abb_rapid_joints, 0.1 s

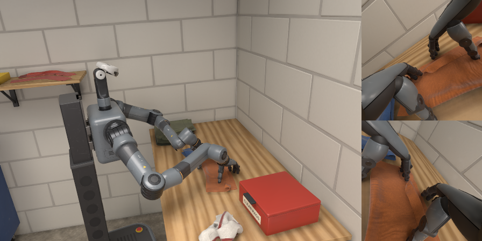R joints 11 63 -14 110 67 -58 1, 570 -326 16, 0 6 -100, 89 45 3, 96, tips 17 -14 122, 29 106 123, 6 107 124, -18 107 121. L joints 69 11 -79 88 30 -78 89, 539 -193 17, 2 -7 -100, -99 14 -3, 96, tips 17 13 122, 29 -106 123, 6 -107 125, -18 -107 121. Torso joints 567. Base. Camera -79 -1425 844, 33 87 -37, 92 -38 -6
T_ROB_R: MoveAbsJ [10.7,63.4,-13.8,109.7,67.3,-57.6,0.9], vmax, fine, tool0;
T_ROB_R: g_MoveTo 96.0;
T_ROB_R: Set_thumb [17.3,-13.5,121.5];
T_ROB_R: Set_index [29.1,106.2,123.1];
T_ROB_R: Set_middle [5.6,106.8,124.5];
T_ROB_R: Set_ring [-18.0,107.2,121.1];
T_ROB_L: MoveAbsJ [68.8,11.3,-79.0,88.1,29.6,-77.7,89.0], vmax, fine, tool0;
T_ROB_L: g_MoveTo 96.0;
T_ROB_L: Set_thumb [17.2,12.6,122.0];
T_ROB_L: Set_index [29.1,-106.4,123.3];
T_ROB_L: Set_middle [5.6,-107.3,124.7];
T_ROB_L: Set_ring [-18.0,-106.9,121.2];
Set_torso [566.9];
Set_base [0.0,0.0,0.0];

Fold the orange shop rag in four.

T_ROB_R: MoveAbsJ [10.7,63.4,-13.8,109.6,67.3,-57.5,0.8], vmax, fine, tool0;
T_ROB_R: Set_thumb [16.6,-11.5,121.4];
T_ROB_R: Set_index [29.1,106.6,123.9];
T_ROB_R: Set_middle [5.6,107.5,125.2];
T_ROB_R: Set_ring [-17.9,107.1,121.1];
T_ROB_L: MoveAbsJ [68.8,11.2,-78.9,87.9,29.8,-77.5,88.9], vmax, fine, tool0;
T_ROB_L: Set_thumb [17.4,12.7,122.0];
T_ROB_L: Set_index [28.6,-106.6,123.5];
T_ROB_L: Set_middle [5.6,-107.5,124.9];
T_ROB_L: Set_ring [-18.3,-106.8,121.2];
